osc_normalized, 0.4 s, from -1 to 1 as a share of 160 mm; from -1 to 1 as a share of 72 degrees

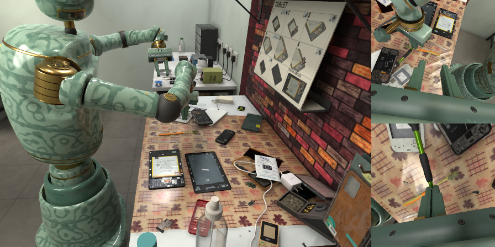R 522 -14 77, -1 -1 -100, 91 -41 -1, 1. L 448 119 243, 1 -71 -70, -100 -1 -1, 30. Base. Camera 307 -915 553, 21 85 -48, 97 -23 1

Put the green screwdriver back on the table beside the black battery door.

[0.000, 0.000, 0.000, 0.000, 0.000, 0.000, 1.00, 0.000, 0.000, 0.000, 0.000, 0.000, 0.000, 0.45, -0.135, 0.231, 0.182]
